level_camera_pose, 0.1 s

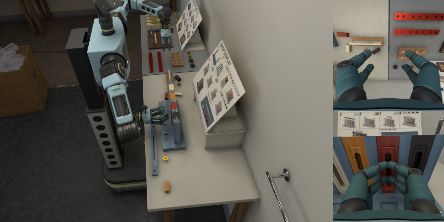R -40 1041 939, 100 0 9, 9 1 -100, 0, tips 19 -8 129, 19 5 128, -19 5 129, -19 -7 129. L -39 940 1477, -1 100 0, -9 0 100, 69, tips 18 43 131, 19 -43 131, -19 -43 131, -19 43 131. Base. Camera 1180, -3 73 68, 100 4 0
R490760485600500509509501400000t500500500i500500500m500500500r500500500 L490735619499600500491500600069t500500500i500500500m500500500r500500500 B500500500

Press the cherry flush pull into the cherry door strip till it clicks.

R493762485600501509509500400000t500502500i500498498m500497498r500505498 Lt500501500r500501500
